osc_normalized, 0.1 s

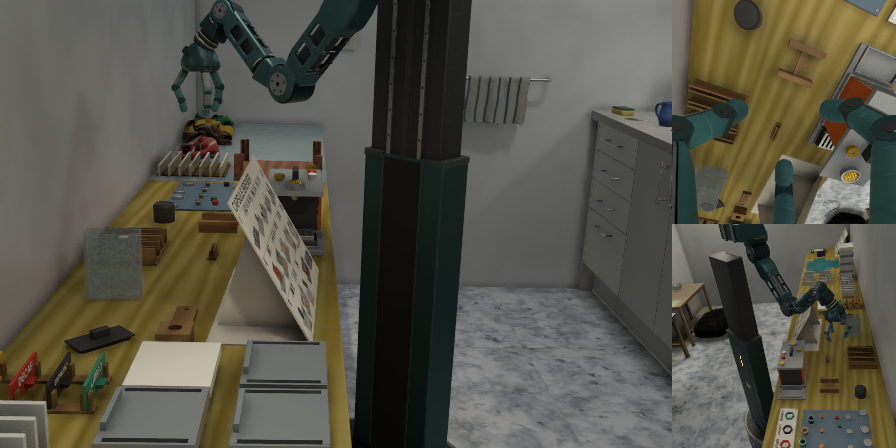R 127 -499 324, 0 1 -100, -56 83 1, 73, tips 0 -45 153, 39 22 153, -39 22 152. Base. Camera 1470 1143 620, -72 -63 -27, -66 75 3

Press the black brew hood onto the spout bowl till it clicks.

[0.023, -0.135, 0.040, 0.004, -0.008, -0.048, 0.01, 0.000, 0.000, 0.000, 0.000, 0.000, 0.000, 0.000, 0.000, 0.000, 0.000, 0.000, 0.000]
